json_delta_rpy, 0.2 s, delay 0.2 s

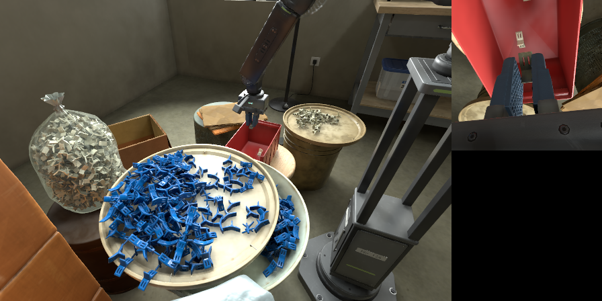R 489 -85 639, 0 0 -100, 100 -2 0, 13. Camera 257 641 1086, 34 -72 -61, -91 -42 -2

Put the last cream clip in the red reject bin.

{"arm": {"position": {"x": 0.3, "y": 0.0, "z": -0.5}, "grip": 0.11}}
